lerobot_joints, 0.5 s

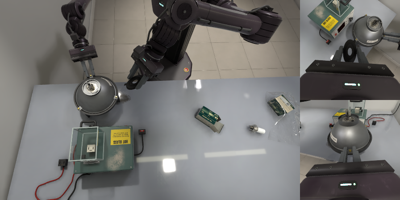R joints 72 38 -63 81 -43 9 -115, 678 -19 96, 45 79 -42, 88 -48 4, 16. L joints 132 47 -107 97 -72 6 -48, 606 202 204, 58 -12 -81, -19 -98 1, 43. Torso joints 487. Camera 805 417 729, -32 -21 -92, -66 75 5
{"right_j1.pos": 72.1, "right_j2.pos": 37.6, "right_j3.pos": -62.8, "right_j4.pos": 81.5, "right_j5.pos": -42.6, "right_j6.pos": 8.5, "right_j7.pos": -115.2, "right_grip.pos": 14, "left_j1.pos": 131.6, "left_j2.pos": 46.6, "left_j3.pos": -106.8, "left_j4.pos": 97.5, "left_j5.pos": -71.7, "left_j6.pos": 6.5, "left_j7.pos": -47.7, "left_grip.pos": 39, "t1.pos": 486.8}

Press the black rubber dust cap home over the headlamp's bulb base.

{"right_j1.pos": 72.1, "right_j2.pos": 37.6, "right_j3.pos": -62.9, "right_j4.pos": 81.5, "right_j5.pos": -42.6, "right_j6.pos": 8.6, "right_j7.pos": -115.3, "right_grip.pos": 0, "left_j1.pos": 125.2, "left_j2.pos": 24.2, "left_j3.pos": -107.5, "left_j4.pos": 73.5, "left_j5.pos": -67.3, "left_j6.pos": 8.6, "left_j7.pos": -48.0, "left_grip.pos": 38, "t1.pos": 487.4}
